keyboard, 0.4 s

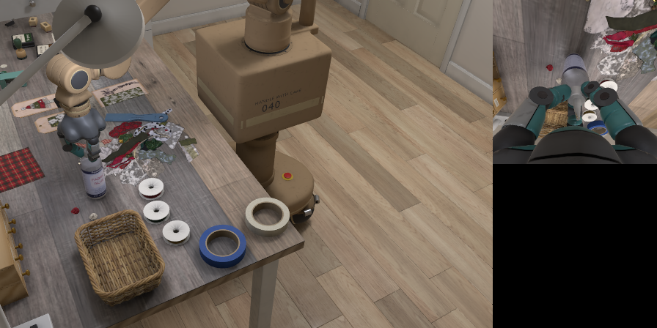R -363 812 918, 0 100 0, 97 0 24, 18, tips 0 -17 118, 18 11 123, -17 10 123. Camera 965, 2 68 74, 100 -3 0

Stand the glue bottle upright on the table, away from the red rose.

> d14 r32 w3 x15 thumb 0 0 1 index 0 0 -1
